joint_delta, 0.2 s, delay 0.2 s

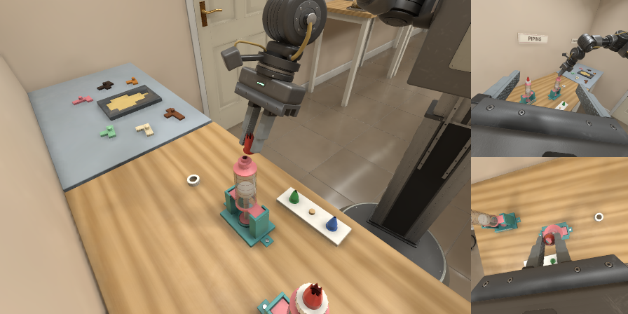R joints 122 37 -119 100 -68 0 -20, 624 -320 249, 41 -7 -91, -17 -99 0, 20. L joints 70 54 -29 139 -49 -10 -71, 471 137 459, 53 -84 -7, -84 -53 -9, 110. Torso joints 763. Base. Camera 903 -94 536, -54 -52 -67, -66 75 -6

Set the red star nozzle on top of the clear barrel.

R484503495483513489482490 B500500500
